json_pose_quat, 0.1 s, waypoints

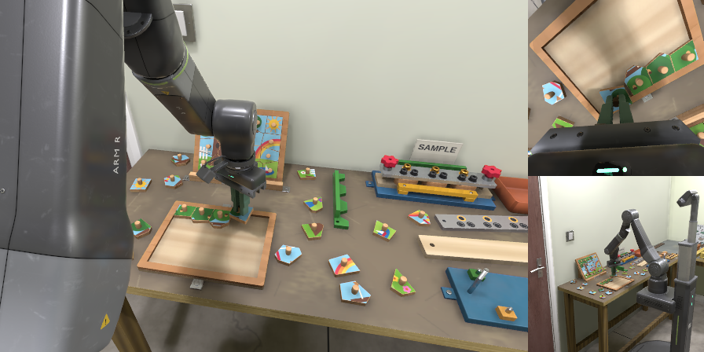R 521 -60 858, 0 0 -100, 47 88 0, 10. Base. Camera 27 -186 1331, 79 12 -60, 16 -99 2
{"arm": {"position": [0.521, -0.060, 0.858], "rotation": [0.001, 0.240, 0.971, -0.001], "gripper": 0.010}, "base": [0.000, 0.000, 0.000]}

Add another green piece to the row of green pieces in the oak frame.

{"arm": {"position": [0.524, -0.057, 0.846], "rotation": [0.001, 0.184, 0.983, 0.000], "gripper": 0.000}}
